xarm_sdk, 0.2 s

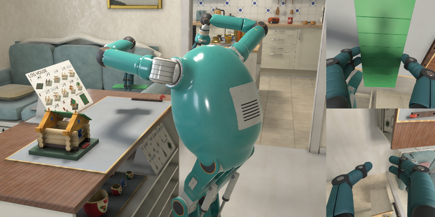R 402 -393 286, 28 -11 -95, 83 52 19, 34, tips 0 -26 145, 12 25 147, -12 25 147. L 535 39 164, 1 0 -100, 62 -79 0, 80, tips 0 51 146, 12 -47 147, -12 -46 147. Base. Camera -1059 1305 669, 69 -66 -30, -69 -72 -1
right.set_servo_cartesian([402.1, -393.4, 286.3, 169.0, 13.7, 119.3])
right.set_gripper_position(226)
right.move_thumb(0.0, -25.9, 145.4)
right.move_index(11.5, 24.7, 146.7)
right.move_middle(-11.5, 24.7, 146.8)
left.set_servo_cartesian([534.8, 38.8, 164.4, 179.9, -0.3, 38.1])
left.set_gripper_position(541)
left.move_thumb(0.0, 50.7, 145.7)
left.move_index(11.5, -46.7, 146.6)
left.move_middle(-11.5, -46.5, 146.7)
base.move(0.0, 0.0, 0.0)

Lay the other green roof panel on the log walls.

right.set_servo_cartesian([402.0, -394.0, 286.1, 168.9, 13.7, 119.3])
right.set_gripper_position(230)
right.move_thumb(0.0, -26.5, 145.6)
right.move_index(11.5, 25.0, 146.8)
right.move_middle(-11.5, 25.0, 146.8)
left.set_servo_cartesian([534.6, 37.9, 164.4, 179.9, -0.3, 38.1])
left.set_gripper_position(441)
left.move_thumb(0.0, 38.0, 145.6)
left.move_index(11.5, -37.6, 146.4)
left.move_middle(-11.5, -36.9, 146.6)
base.move(-12.9, 19.2, 5.5)
